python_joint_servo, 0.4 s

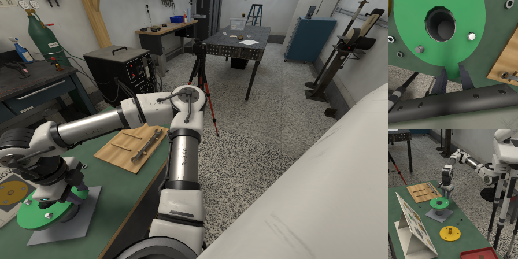R joints 46 105 -83 126 -74 87 19, 599 124 119, 0 -1 -100, 88 -47 0, 29. Torso joints 678. Base. Camera 237 -49 575, 59 -43 -68, -59 -81 0
arm.servo_j([0.801, 1.832, -1.455, 2.199, -1.292, 1.515, 0.327])
arm.gripper.move(0.029)
torso.move(0.678)
base.move(0.000, 0.000, 0.000)

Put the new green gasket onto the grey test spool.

arm.servo_j([0.799, 1.825, -1.474, 2.204, -1.308, 1.503, 0.338])
arm.gripper.move(0.045)
